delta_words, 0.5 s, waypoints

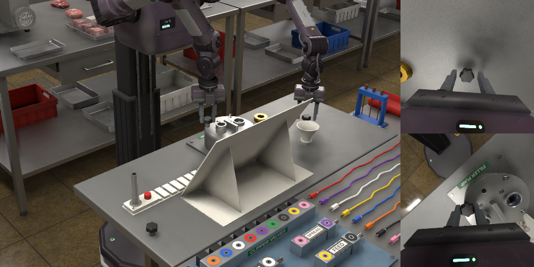R 38 905 1739, 0 100 0, 99 0 15, 31. L 423 981 1916, 0 100 0, 98 0 -20, 50. Base. Camera 1013, 1 49 87, 100 -1 0

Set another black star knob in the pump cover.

R down 1 cw 66 close 31 L near 1 B500500500
